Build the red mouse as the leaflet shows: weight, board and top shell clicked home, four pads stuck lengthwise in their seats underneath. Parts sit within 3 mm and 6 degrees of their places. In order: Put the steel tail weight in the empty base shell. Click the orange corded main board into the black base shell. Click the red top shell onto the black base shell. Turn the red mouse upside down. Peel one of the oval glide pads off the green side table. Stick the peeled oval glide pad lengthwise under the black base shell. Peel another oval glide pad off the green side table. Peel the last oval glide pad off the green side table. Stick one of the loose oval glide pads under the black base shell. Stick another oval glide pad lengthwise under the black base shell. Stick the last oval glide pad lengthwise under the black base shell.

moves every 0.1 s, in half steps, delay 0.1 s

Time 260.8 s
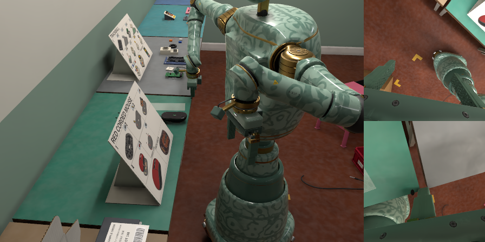C532 R514718668502598519513481597000e523607702 L540640447500600500470500595110e609607439

R500506498
R500508494
R499508492
R499508488
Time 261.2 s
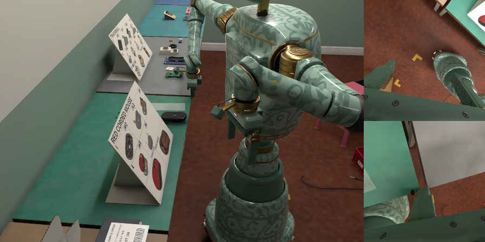C532 R514718668502598519513480597000e523608702 L540640447500600500470500595110e608607439

R499508486
R499508484498502500500
R498508480
R498508478494498500500
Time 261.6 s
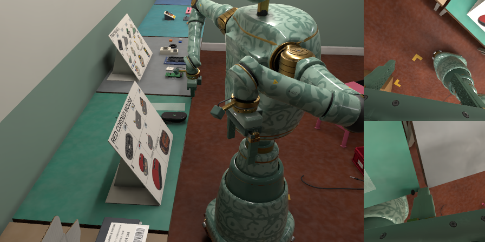C532 R514718668502598521513478597000e524610703 L540640447500600500470500595110e608607439

R498508480494488500500
R496508482496482500500
R496508480494486500500
R498508482
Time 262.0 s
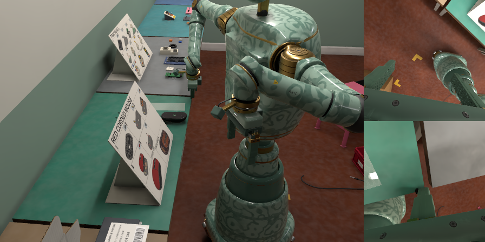C532 R514718666501598522505478598000e525612703 L540640447500600500470500595110e609607439

hold
R499508486
hold
hold
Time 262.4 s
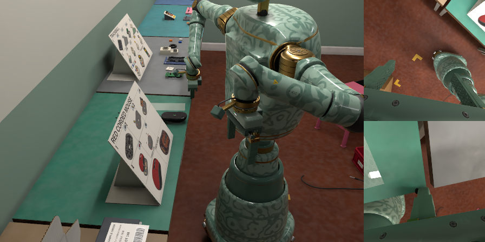C532 R514718665501598521503479598000e525613703 L540640447500600500470500595110e608607439

hold
hold
R499508486
R500508482
R498508480
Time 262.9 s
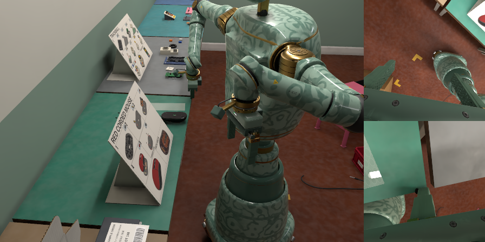C532 R514718665501598521503479598000e525613703 L540640447500600500470500595110e608607439

R498508482496498502500
R497508484
hold
hold
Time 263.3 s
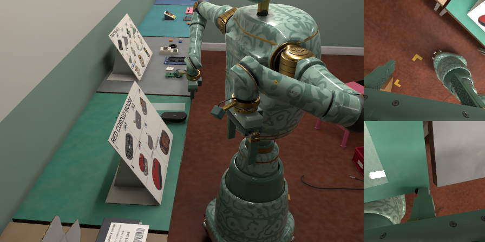C532 R514718663500598521503479598000e526615703 L540640447500600500470500595110e609607439

hold
R499508486496506500500
R499508484496510500500
R499508484
